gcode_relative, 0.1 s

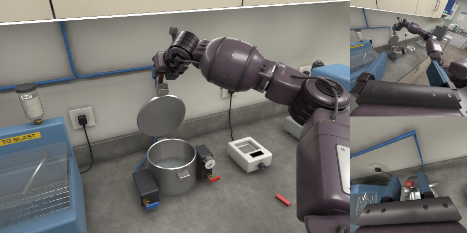R 608 -708 408, 65 -46 -60, -67 -72 -18, 40. L 461 76 565, -4 -100 -7, -100 4 -1, 94. Camera 272 -30 654, 35 -81 -48, -92 -38 -3

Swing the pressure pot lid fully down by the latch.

T1 G91 G1 X0.4 Y-0.3 Z-0.4
